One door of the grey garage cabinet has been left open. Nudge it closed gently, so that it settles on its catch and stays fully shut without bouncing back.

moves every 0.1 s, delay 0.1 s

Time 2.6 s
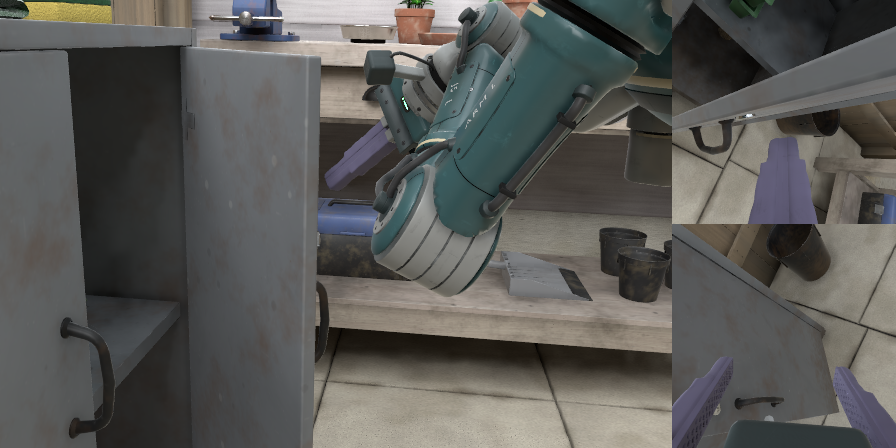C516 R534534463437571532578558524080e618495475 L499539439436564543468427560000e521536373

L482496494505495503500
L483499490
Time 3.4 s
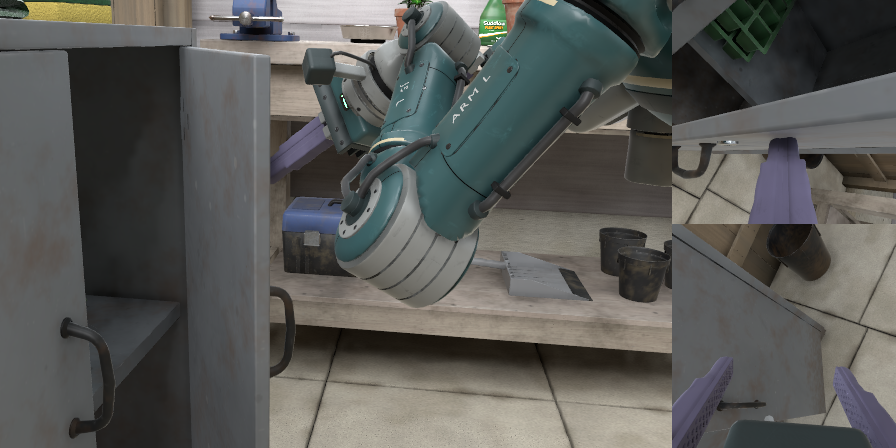C516 R534534463437571532578558524080e618495475 L481538430431560541466424555000e514534362

L461500486499498501500
L463500490500498501500
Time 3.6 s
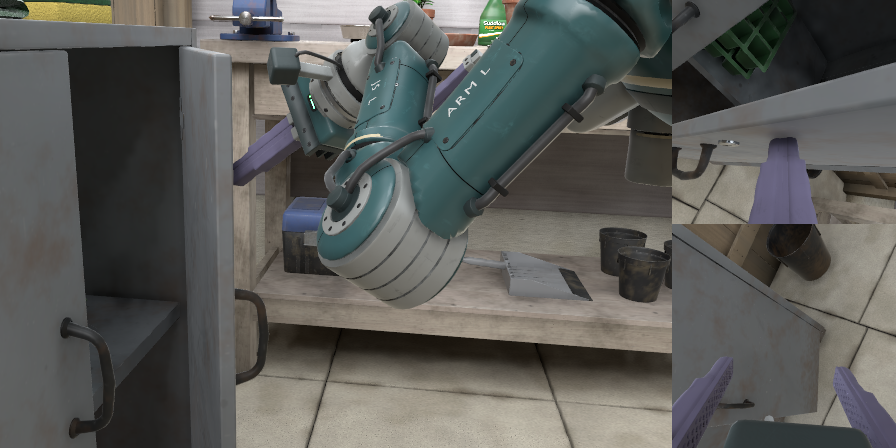C516 R534534463437571532578558524080e618495475 L473538427430560540466424555000e511533358

L467500492500498501500e494495491
L471500494
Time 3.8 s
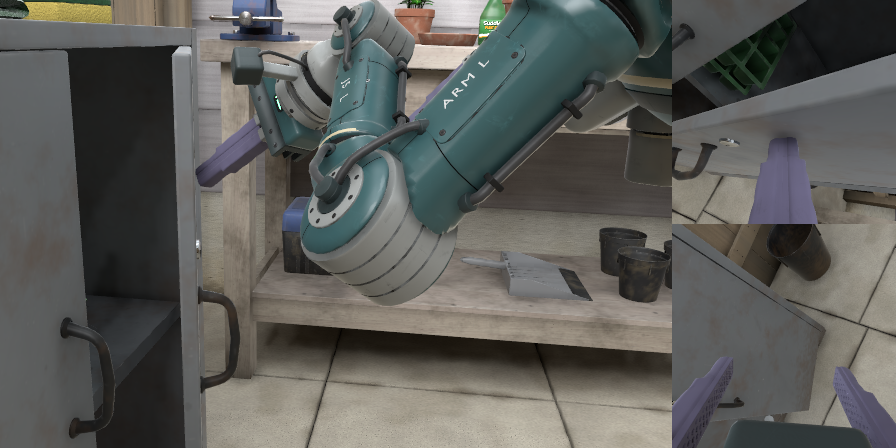C516 R534534463437571532578558524080e618495475 L464538425429559539466424555000e508530354

L474500496500499501500
L478499498
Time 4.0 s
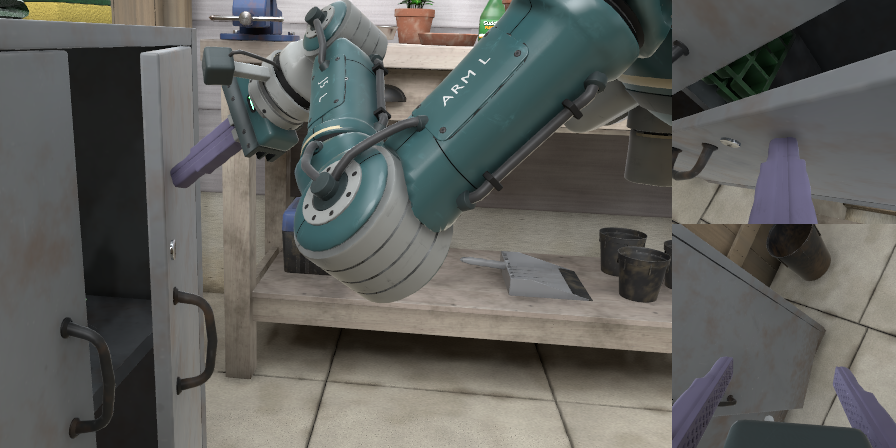C516 R534534463437571532578558524080e618495475 L458539424429559538466424555000e507529353

L481499498
L484500499500500501500
